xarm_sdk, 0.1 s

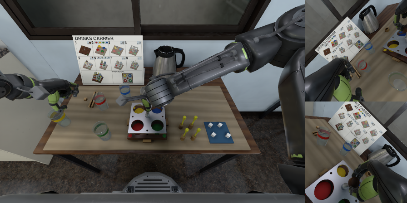R 409 25 158, 0 1 -100, 97 25 0, 24, tips 16 27 125, 24 66 126, 6 66 125, -10 43 56, -22 42 51. L 384 316 216, 0 0 -100, -97 25 0, 27, tips 16 -18 107, 16 -76 108, 6 -43 74, -10 -40 66, -22 -39 59. Base. Head 0 52. Camera 97 2 586, 62 0 -78, 0 -100 0
right.set_servo_cartesian([409.0, 25.5, 158.1, 179.9, -0.6, 104.3])
right.set_gripper_position(213)
right.move_thumb(16.2, 26.8, 124.7)
right.move_index(24.2, 65.7, 125.6)
right.move_middle(6.2, 65.9, 125.1)
right.move_ring(-10.0, 43.0, 56.0)
right.move_little(-21.7, 41.6, 51.2)
left.set_servo_cartesian([384.2, 316.1, 215.6, 179.8, -0.1, -104.8])
left.set_gripper_position(241)
left.move_thumb(16.5, -17.5, 106.6)
left.move_index(16.1, -76.3, 107.8)
left.move_middle(6.2, -43.2, 74.2)
left.move_ring(-10.1, -40.3, 66.0)
left.move_little(-21.7, -38.8, 59.4)
base.move(0.0, 0.0, 0.0)
head.move(0.0, 51.6)

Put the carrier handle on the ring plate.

right.set_servo_cartesian([409.8, 24.5, 158.1, 179.9, 0.0, 77.8])
right.set_gripper_position(83)
right.move_thumb(16.5, 41.5, 120.7)
right.move_index(22.7, 58.1, 123.5)
right.move_middle(5.9, 60.3, 123.0)
right.move_ring(-10.3, 42.4, 56.2)
right.move_little(-21.1, 40.8, 51.9)
left.set_servo_cartesian([384.4, 316.6, 215.5, 179.8, -0.1, -104.8])
left.set_gripper_position(242)
left.move_thumb(16.4, -17.5, 106.5)
left.move_index(15.9, -76.9, 107.7)
left.move_middle(6.2, -43.7, 73.7)
left.move_ring(-10.2, -40.4, 65.9)
left.move_little(-20.7, -38.6, 58.8)
base.move(0.0, 0.1, 0.0)
